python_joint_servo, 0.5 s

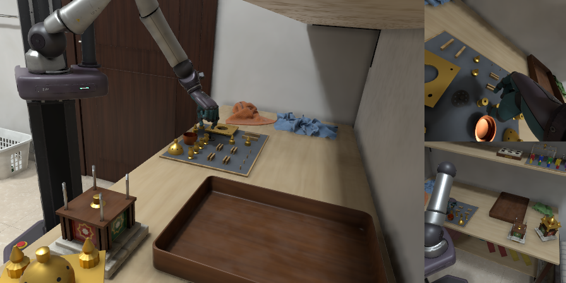R joints -51 54 26 96 83 -39 -64, 306 507 93, 0 0 -100, 87 50 0, 20, tips 15 22 124, 15 71 125, 6 43 74, -10 40 66, -22 39 60. Torso joints 736. Camera 1263 -113 472, -77 52 -37, 53 84 8
arm.servo_j([-0.891, 0.941, 0.455, 1.683, 1.456, -0.676, -1.116])
arm.gripper.move(0.020)
arm.move_thumb(0.015, 0.022, 0.124)
arm.move_index(0.015, 0.071, 0.125)
arm.move_middle(0.006, 0.043, 0.074)
arm.move_ring(-0.010, 0.040, 0.066)
arm.move_little(-0.022, 0.039, 0.060)
torso.move(0.736)

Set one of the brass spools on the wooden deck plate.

arm.servo_j([-0.904, 0.977, 0.444, 1.665, 1.424, -0.676, -1.082])
arm.move_middle(0.006, 0.043, 0.073)
arm.move_little(-0.021, 0.038, 0.059)
